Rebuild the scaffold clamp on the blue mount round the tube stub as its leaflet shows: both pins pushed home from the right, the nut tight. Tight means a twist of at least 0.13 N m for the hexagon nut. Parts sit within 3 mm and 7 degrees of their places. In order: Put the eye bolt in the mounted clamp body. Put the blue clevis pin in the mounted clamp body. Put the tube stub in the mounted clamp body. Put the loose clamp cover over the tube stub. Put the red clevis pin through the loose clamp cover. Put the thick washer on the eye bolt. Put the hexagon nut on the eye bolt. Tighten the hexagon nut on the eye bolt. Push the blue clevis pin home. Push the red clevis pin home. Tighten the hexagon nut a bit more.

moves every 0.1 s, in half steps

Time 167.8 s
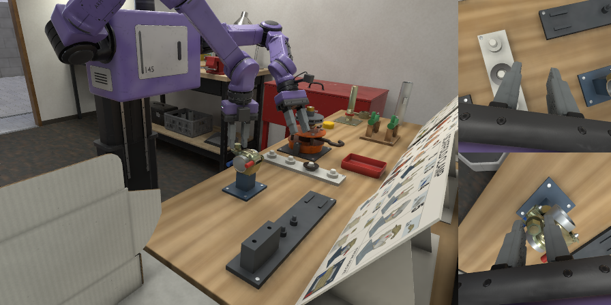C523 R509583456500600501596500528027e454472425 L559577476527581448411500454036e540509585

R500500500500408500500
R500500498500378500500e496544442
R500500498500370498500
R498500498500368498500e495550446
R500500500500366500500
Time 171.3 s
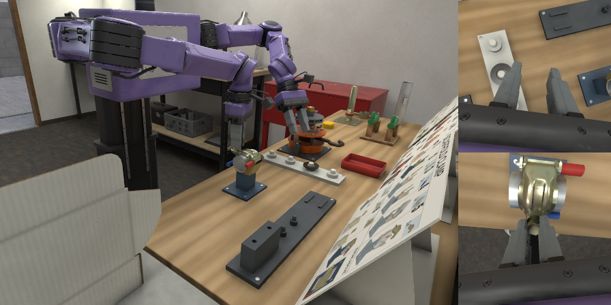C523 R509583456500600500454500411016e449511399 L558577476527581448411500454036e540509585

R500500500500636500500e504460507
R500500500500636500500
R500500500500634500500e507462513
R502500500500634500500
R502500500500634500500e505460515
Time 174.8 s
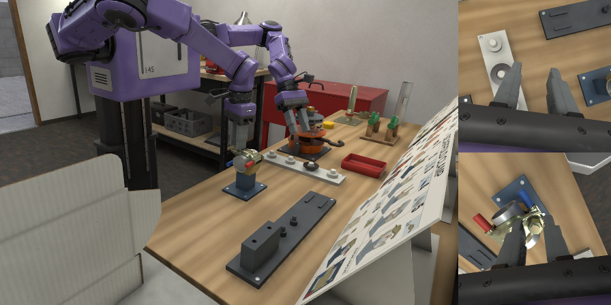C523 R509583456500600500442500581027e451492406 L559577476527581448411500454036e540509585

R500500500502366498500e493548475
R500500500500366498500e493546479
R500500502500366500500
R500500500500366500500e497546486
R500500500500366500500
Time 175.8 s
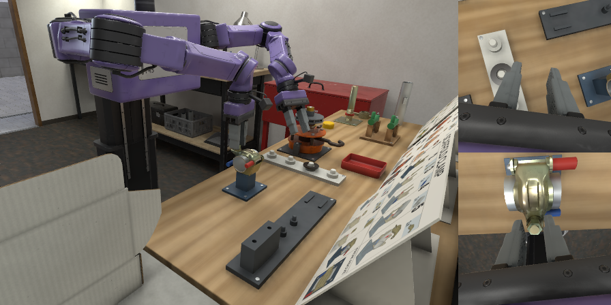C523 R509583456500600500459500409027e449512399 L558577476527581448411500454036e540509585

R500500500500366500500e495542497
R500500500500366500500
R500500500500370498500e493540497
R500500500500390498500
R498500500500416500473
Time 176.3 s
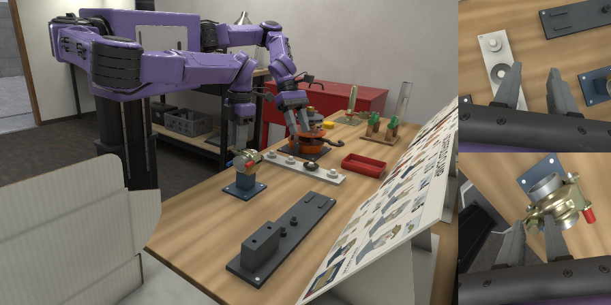C523 R509583456500600500554500416027e448521398 L559578476527581448411500454036e540509585

R500500500500450500500
R500500500500486500500
R500500500500542500500e502494502
R500500500500590500500
R500500500500622500500e504472501
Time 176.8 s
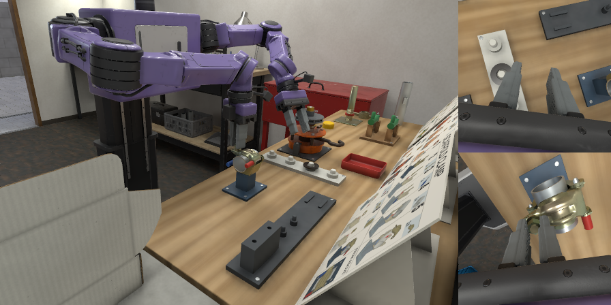C523 R509583456500600500552500415016e448520398 L558577476527581448411500454036e540509585

R500500500500632500500
R500500500500634500500e507464503
R500500500500634500500
R500500500500634500500e505464505
R500500500500634500500
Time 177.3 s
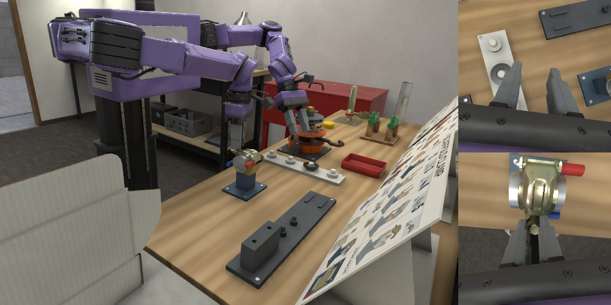C523 R509583456500600500463500407016e449511399 L558577476527581448411500454036e540509585

R500500500500634500500e506460509
R500500500500634500500
R500500500500634500500e504458511
R500500500500636500500
R500500500500636502500e505458515
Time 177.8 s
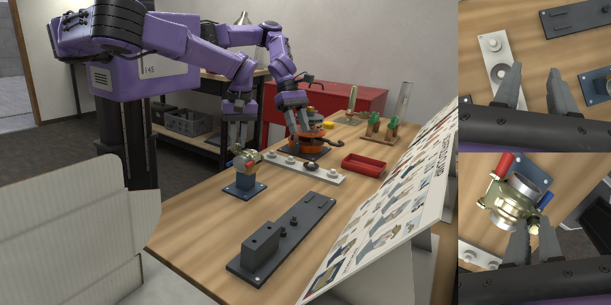C523 R508583456500600500400500496016e450502401 L558577476527581448411500454036e540509585

R500500500500634502500e506460517
R500500500500634500500
R500500500500634500500e505456522
R500500500500634500500
R500500500500634502500e506456527
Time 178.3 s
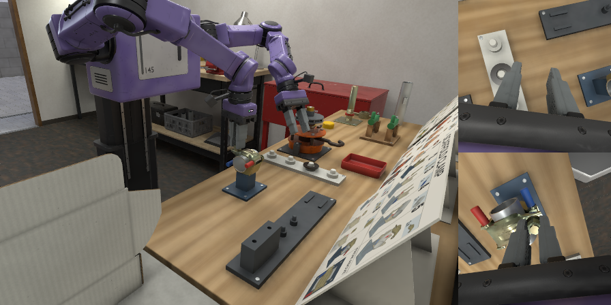C523 R509583456500600501447500585016e451492406 L558577476527581448411500454036e540509585

R500500500500634502500
R500500500500634500500e505454534
R500500500500634500500
R500498500500634500500e505454542
R500498500500634502500
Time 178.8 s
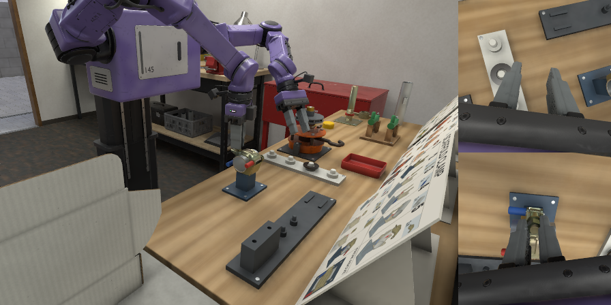C523 R509583456500600501537499593016e453481414 L558577476527581448411500454036e540509585

R500498500500630500500e504458548
R500500500500612500500
R500498500498586500500
R500498500500550500500
hold
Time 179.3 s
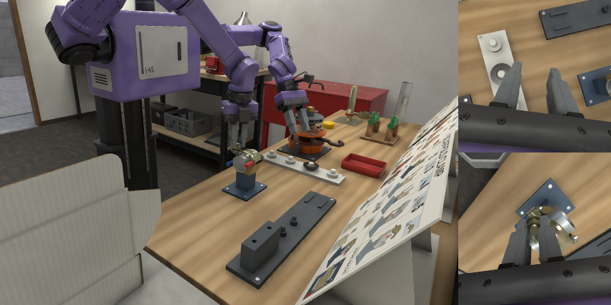C523 R509583456500600501596500529016e453473424 L558577476527581448411500454036e540509585

hold
hold
R500500500500500500511
R500500500500492500500
R500500500500452500500e499518476
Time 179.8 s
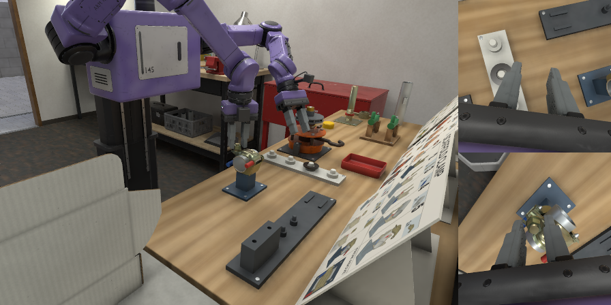C523 R509583456500600501596500528027e453473424 L558577476527581448411500454036e540509585

R500500500500408500500
R500500498500378498500e495542446
R500500498500370498500
R500500500500368498500e495550450
R500500500500366500500
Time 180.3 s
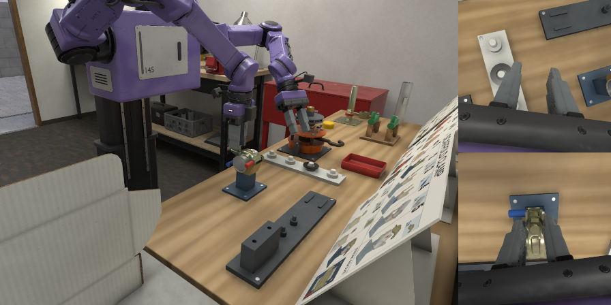C523 R509583456500600501542499591027e452481414 L558577476527581448411500454036e540509585

R500500500500366500500e495552458
R500500500500366500500
R500500500500366498500e493548467
R500500500500366498500e494550471
R500500500500366498500
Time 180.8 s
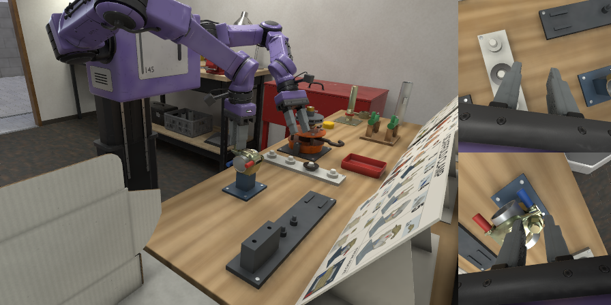C523 R509583456500600501442499582027e451493405 L559578476527581448411500454036e540509585

R500500500500366500500e493548475
R500498500500366500500
R498500500500366500500e494548481
R500500500500366498500
R500500500500366498500e495546487
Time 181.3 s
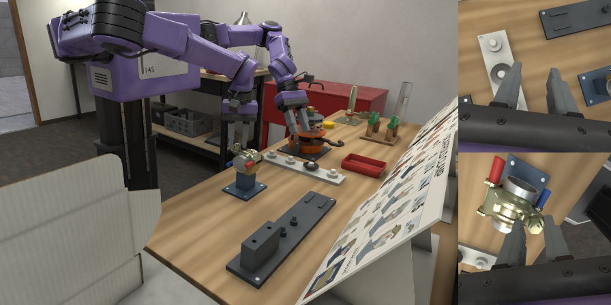C523 R509583456500600501400500491027e450503401 L559577476527581448411500454036e540509585

R500500500500366498500
R500500500500366498500e494546489
R498500500500366500500
R500500500500366500500e496544493
R500500500500366500500
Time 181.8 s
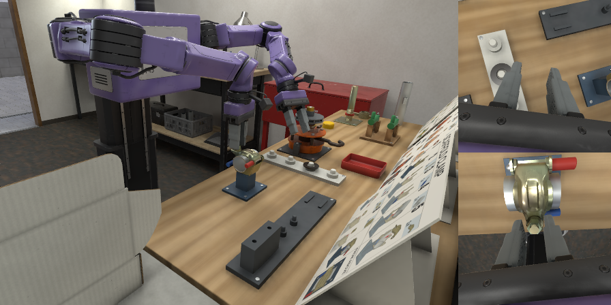C523 R509583456500600500458500409027e449512399 L558577476527581448411500454036e540509585

R500500500500366498500e495542497
R500500500500366498500
R498500500500370498500e491542496
R498500500500388500500
R500500500500414500473
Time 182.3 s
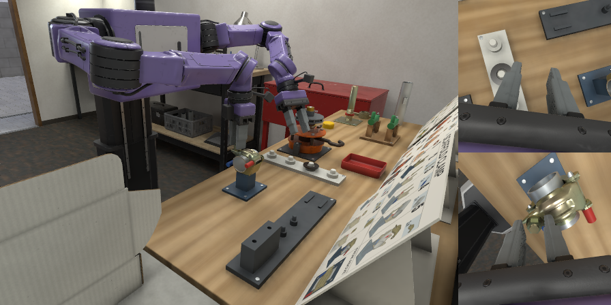C523 R508583456500600500554500416027e447521398 L558578476527581448411500454036e540509585

R500500500500450500500
R500500500500486500500
R500500500500542500500e502496502
R500500500500590500500
R500500500500622500500e507468503
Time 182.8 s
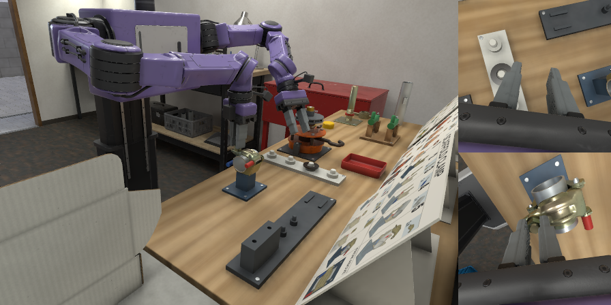C523 R509583456500600500552500415016e448521398 L558577476527581448411500454036e540509585

R500500500500632500500
R500500500500634500500e507460503
R500500500500634500500e505466503
R500500500500634500500
R500500500500634500500e506458507
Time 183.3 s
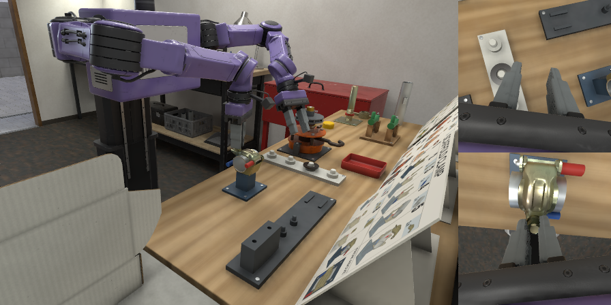C523 R509583456500600500454500411016e449512399 L558577476527581448411500454036e540509585

R500500500500636502500e506456509
R500500500500636502500e506458511
R500500500500634502500e507458513
R500500500500634500500e504460511
R500500500500634500500
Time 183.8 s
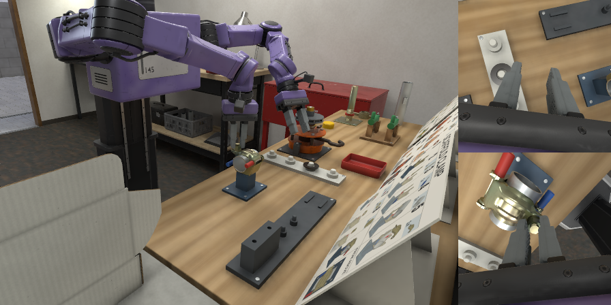C523 R509583456500600501400500496016e450503401 L559577476527581448411500454036e540509585

R500500500500634500500e506456517
R500500500500634502500
R500500500500634502500e505454522
R500498500500634502500e505456523
R500498500498634500500
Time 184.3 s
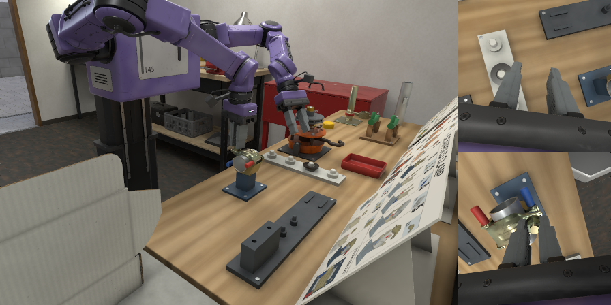C523 R509583456500600501447499585016e451492406 L559578476527581448411500454036e540509585

R500500500500634500500e507454531
R500500500500634500500
R500498500500634500500e506456536
R500498500500634502500
R500500500500636502500e506456546
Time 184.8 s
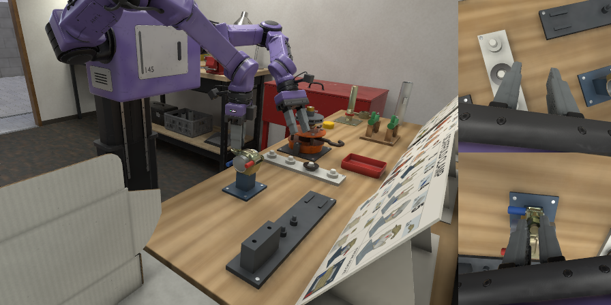C523 R509583456500600500537500593016e453482414 L558577476527581448411500454036e540509585

R500500500500632500500
R500498500500612500500e503462544
R500498500500584500500
R500498500500548500500
R500500500500522500511
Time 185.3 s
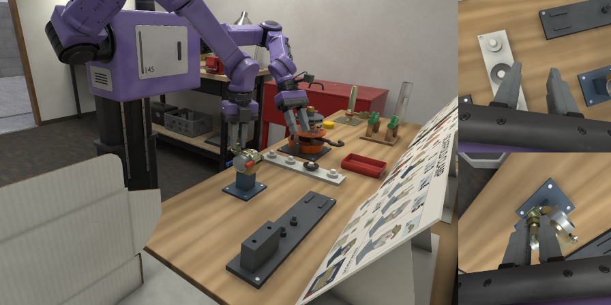C523 R509583456500600501596500529016e453474423 L559577476527581448411500454036e540509585

hold
R500500500500492500500
R500500500500452498500e497518476
R500500500500408498500
R498500498500378500500e495544446
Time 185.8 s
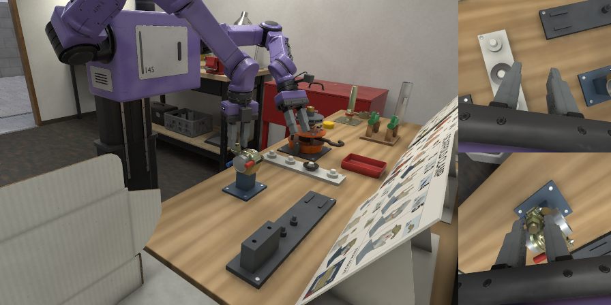C523 R509583456500600501587499550027e453476420 L559578476527581448411500454036e540509585

R500498498500368500500
R500498498500366500500e493550450
R500500500500366498500
R500500500500366498500e494550460
R500500500500366498500
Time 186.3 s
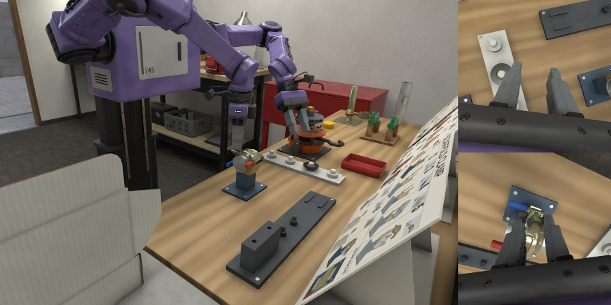C523 R509583456500600501501499600027e452486409 L559577476527581448411500454036e540509585

R500500500500366500500e495552466
R500500500500372500500
R500500500500402500500
R500500500500436498500e497522488
R500500500500470500500
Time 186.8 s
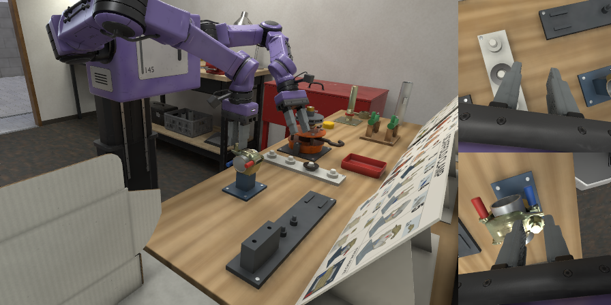C523 R509583456500600501425499566027e451495404 L559577476527581448411500454036e540509585

R498500500500488500500
hold
hold
hold
R494496493
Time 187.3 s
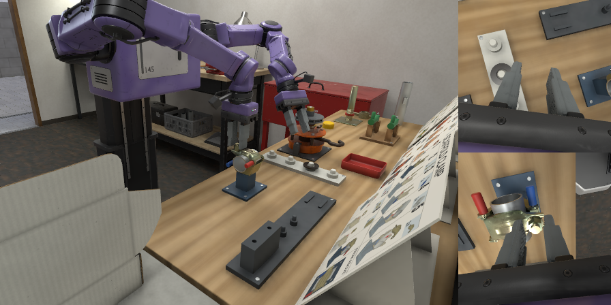C523 R509583456500600501421499562027e451496403 L559577476527581448411500454036e540509585

R484494485
R467494472
R451502461e456494465
R442516457e448502458
R441532462498500500500e455514463
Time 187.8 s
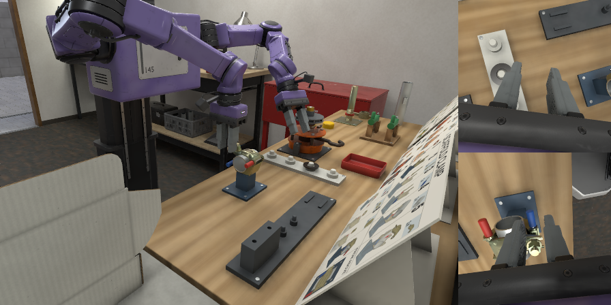C523 R501583449500600501421500562027e443495398 L558577476527581448411500454036e540509585

R458550476
R478560491
R494556499
R501544504
R506524507
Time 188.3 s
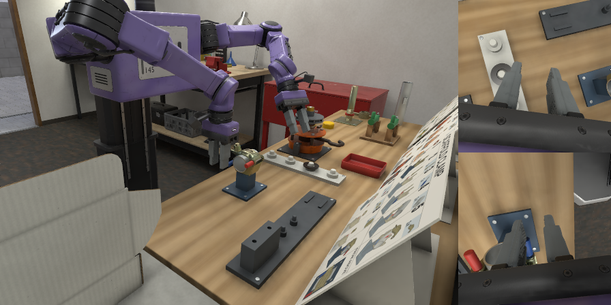C523 R496595447500600500421500562027e442500395 L559577476527581448411500454036e540509585

R506510511
R508500510
hold
R505500505
hold
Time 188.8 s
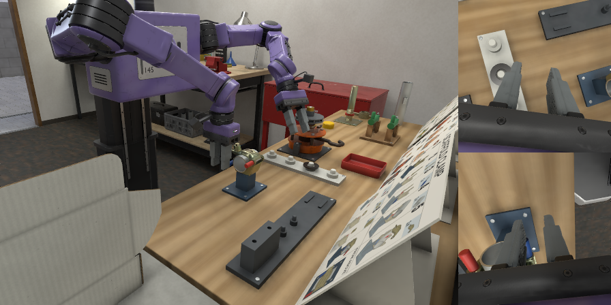C523 R497596448500600500422500562027e444501397 L558577476527581448411500454036e540509585

R504496501
R505492495
R511482483e485500489
R519472473
R527468472
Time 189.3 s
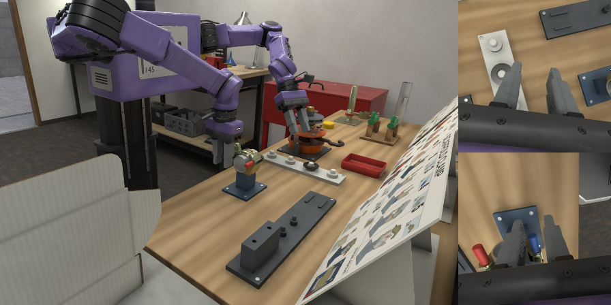C523 R499592445500600500421500562027e443500395 L559577476527581448411500454036e540509585

R534466478
R530474489
R522484499
R513494505
R509498506
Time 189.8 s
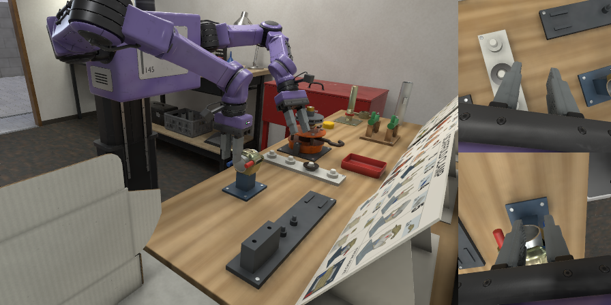C523 R504588443500600500421500562027e443498397 L559578476527581448411500454036e540509585

R506500507
R503500505
hold
R500500500
R494500493
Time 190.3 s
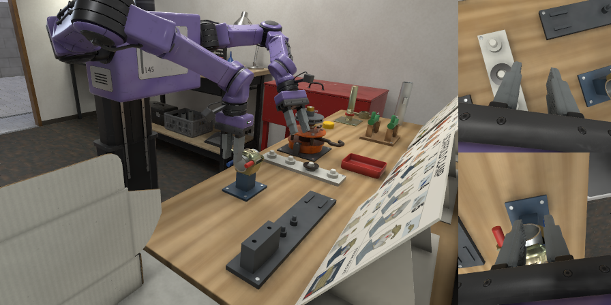C523 R505588444500600500421500562027e444498397 L559577476527581448411500454036e540509585

R490500484
R489502470e478506482
R493504459e475508481
R507508456e483512485
R522510459e494516493
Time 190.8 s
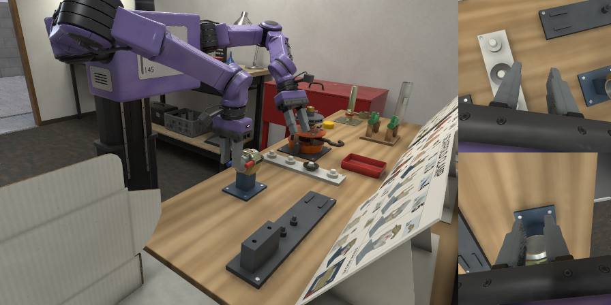C523 R504589437500600500421500562027e440499394 L558577476527581448411500454036e540509585

R525510474
R524506487
R516502501
R512500508
R508500510
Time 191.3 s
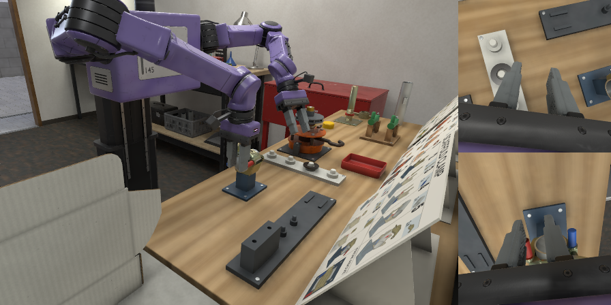C523 R509590435500600500421500562027e442502395 L558577476527581448411500454036e540509585

hold
R503500505
hold
R501492504
R498482502
R495466505
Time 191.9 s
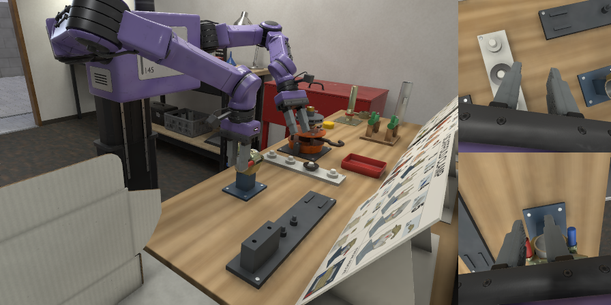C523 R509589435500600500422500562027e443501396 L558577476527581448411500454036e540509585

R492456512
R484458530e492476500
R479468547
R479482564
R489494572
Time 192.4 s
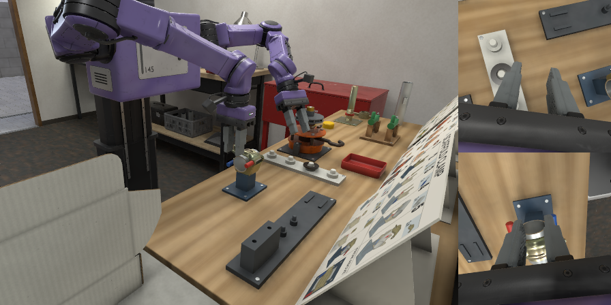C523 R505581442500600500421500562027e442495397 L558577476527581448411500454036e540509585

R503504571
R518510564e542506534
R522510546e535512527
R519510531
R511506514
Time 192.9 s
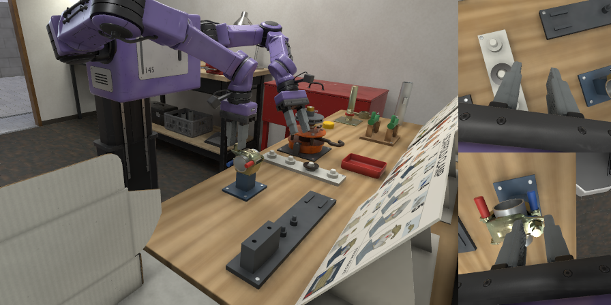C523 R508583455500600500421500562027e450496403 L559578476527581448411500454036e540509585

hold
hold
hold
R500500500500454500500
R500500500500408500500e495530485
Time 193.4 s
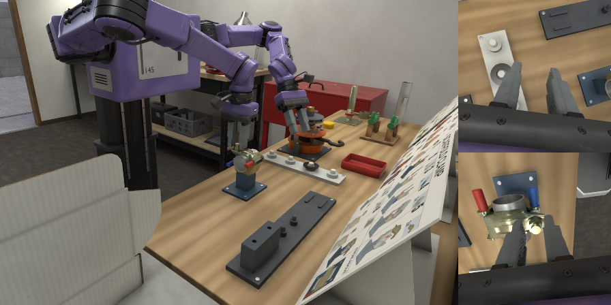C523 R509583456500600500413500550027e451496404 L559577476527581448411500454036e540509585

R500500500500374500500
R500500498500366500500e491548479
R500500498500366500500
R500500500500366500500e493546485
R500500500500366498500
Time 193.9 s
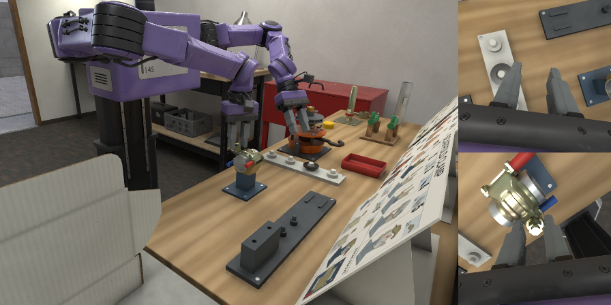C523 R509583456500600500413500451027e450506400 L558577476527581448411500454036e540509585

R500500500500366500500e494544491
R500500500500366500500
R498500500500366500500e495544495 Le499504504
R500500500500366500500
R498500500500366500500e493542495
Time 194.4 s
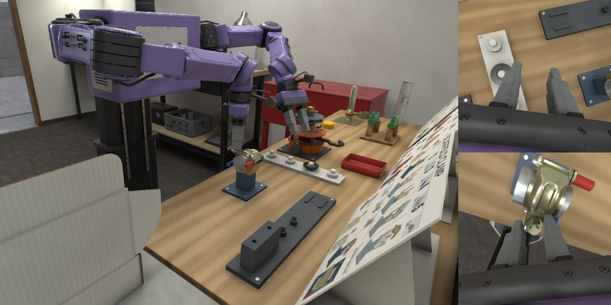C523 R509583456500600500499500400027e448515399 L558577476527581448411500454036e540510586

R500500500500366500500
R500500500500372500500e496540501
R500500500500400500500
R500500500500436500473
R500500500500470498500
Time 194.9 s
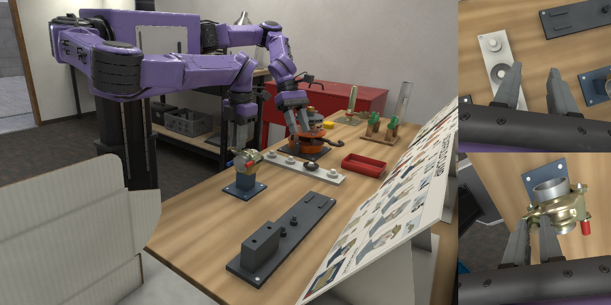C523 R509583456500600500570500428017e448522398 L559577476527581448411500454036e540509585

R500500500500496498500
R500500500500540500500e500490498
R500500500500584500500
R500500500500614500500e507470503
R500500500500622500500
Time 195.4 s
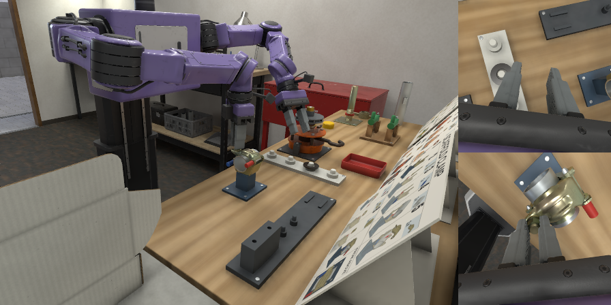C523 R509583456500600500528500404016e448519398 L559577476527581448411500454036e540509585

R500500500500624500500e502468500
R500500500500624500500
R500500500500626500500e502466502
R500500500500626500500
R500500500500626500500e506466507
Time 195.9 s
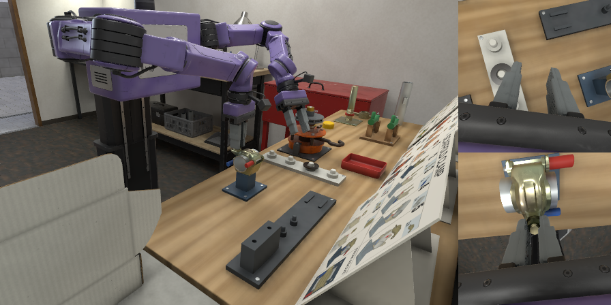C523 R509583456500600500436500423016e449511399 L558577476527581448411500454036e540509585

R500500500500624500500
R500500500500624500500e506464511
R500500500500624500500
R500500498500626500500e504464511
R500500498500626500500
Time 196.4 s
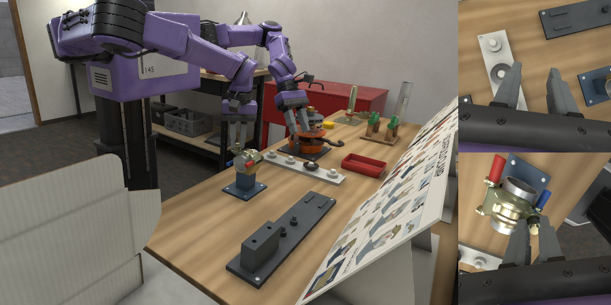C523 R509583456500600500400500509016e450502401 L558577476527581448411500454036e540509585

R502500498500626500500e505462515
R502500498500624500500
R502498498500624500500e507460521
R502498498500624500500
R502498500500626500500e505458523
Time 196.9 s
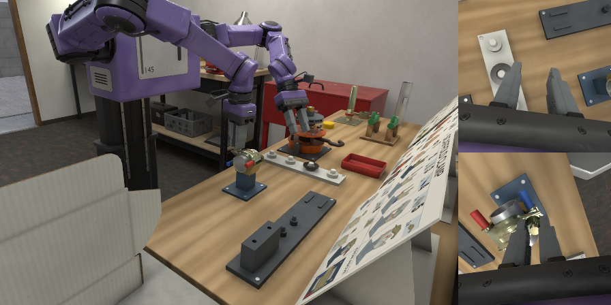C523 R508583456500600500451500587017e451493405 L558577476527581448411500454036e540509585

R502498498500626500500
R502498498500624500500e504456530
R502498498500624498500e505456534
R502496498498624500500
R502496498498626500500e505454542
